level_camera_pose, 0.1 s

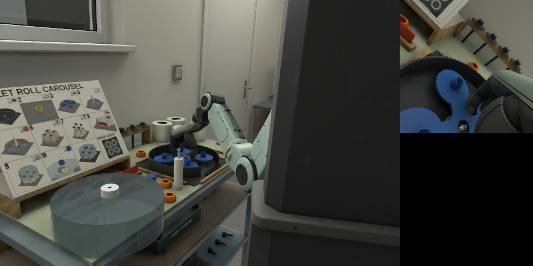R -43 422 1138, 7 99 12, -86 0 51, 34, tips 20 20 149, 20 92 150, 8 54 76, -13 52 68. Base. Camera 1342, 1 27 96, 100 -5 0
R489606534507599512414500551034t500500500i500500500m500500500r500500500 B500500500

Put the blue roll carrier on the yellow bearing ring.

R489606535506599512413500549019t502526495i503474495m500499501
